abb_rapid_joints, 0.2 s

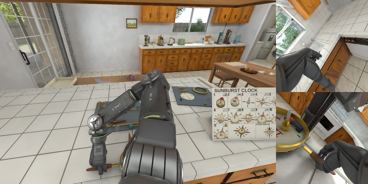R joints 0 99 -31 121 -56 59 74, 279 -325 36, 4 2 -100, -39 92 0, 18, tips 13 23 104, 21 53 106, 6 53 105, -8 34 49, -17 32 46. L joints -2 119 25 105 108 -68 27, 466 359 390, 0 0 -100, -100 0 0, 81, tips 13 10 103, 18 -89 104, 3 -90 105, -11 -90 102, -24 -88 86. Torso joints 797. Base. Head -77 30. Camera 72 -89 572, 19 -85 -50, -98 -22 0
T_ROB_R: MoveAbsJ [-0.4,98.8,-31.1,121.3,-55.5,58.6,74.4], vmax, fine, tool0;
T_ROB_R: g_MoveTo 17.7;
T_ROB_R: Set_thumb [12.8,22.7,104.2];
T_ROB_R: Set_index [20.6,52.9,105.6];
T_ROB_R: Set_middle [5.6,53.2,105.4];
T_ROB_R: Set_ring [-7.9,33.7,49.0];
T_ROB_R: Set_little [-16.9,31.8,45.5];
T_ROB_L: MoveAbsJ [-2.1,118.9,24.6,105.2,108.0,-67.8,27.4], vmax, fine, tool0;
T_ROB_L: g_MoveTo 80.6;
T_ROB_L: Set_thumb [12.6,10.3,103.3];
T_ROB_L: Set_index [17.7,-89.0,104.3];
T_ROB_L: Set_middle [3.3,-89.5,105.2];
T_ROB_L: Set_ring [-10.6,-90.1,102.1];
T_ROB_L: Set_little [-23.6,-87.9,85.7];
Set_torso [796.6];
Set_base [0.0,0.0,0.0];
Set_head [-77.2,29.9];

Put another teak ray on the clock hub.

T_ROB_R: MoveAbsJ [-0.5,98.7,-31.3,121.3,-55.8,58.2,74.3], vmax, fine, tool0;
T_ROB_R: g_MoveTo 3.0;
T_ROB_R: Set_thumb [14.6,41.0,98.5];
T_ROB_R: Set_index [18.8,43.1,102.5];
T_ROB_R: Set_middle [5.1,45.2,102.3];
T_ROB_R: Set_ring [-8.0,33.8,48.5];
T_ROB_R: Set_little [-16.9,32.3,45.2];
Set_head [-77.1,29.9];
